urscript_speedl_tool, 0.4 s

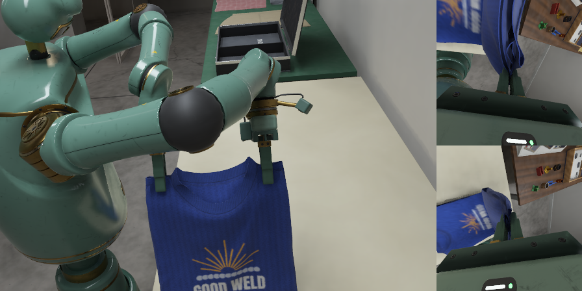R 50 511 733, 1 88 -48, 1 -48 -88, 8. L -162 510 734, 1 88 -47, 1 -47 -88, 6. Base. Camera 864, -5 50 86, 100 9 0

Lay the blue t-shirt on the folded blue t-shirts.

speedl(in_tool([-0.001, -0.065, 0.042, 0.00, 0.00, 0.00]), a=5) # right
rq_move(236) # right
speedl(in_tool([-0.001, -0.062, 0.042, -0.01, 0.00, 0.00]), a=5) # left
rq_move(248) # left
set_base([0.000, 0.000, 0.000])
